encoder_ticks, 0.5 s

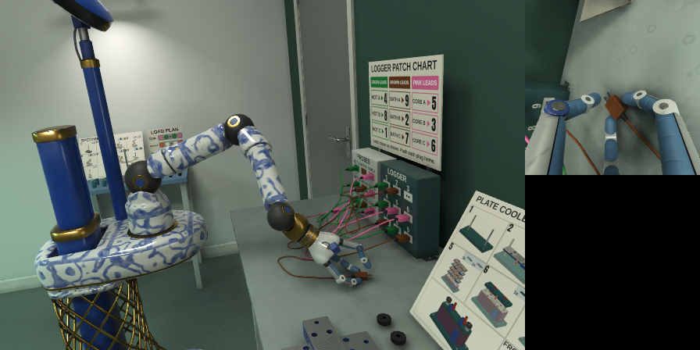R joints 3 65 -49 100 134 48 65, 610 -355 20, 72 -25 -65, -61 21 -76, 38, tips 0 -28 147, 24 11 146, -24 11 146. Torso joints 527. Base. Camera 257 -1191 547, 14 95 -26, 98 -18 -10
2085,2789,1496,3188,3576,2594,2791,38,0,-28,147,24,11,146,-24,11,146,527,0,0,2048

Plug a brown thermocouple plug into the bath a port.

2089,2794,1498,3184,3576,2598,2789,15,0,-14,147,13,8,147,-13,7,147,527,0,0,2048
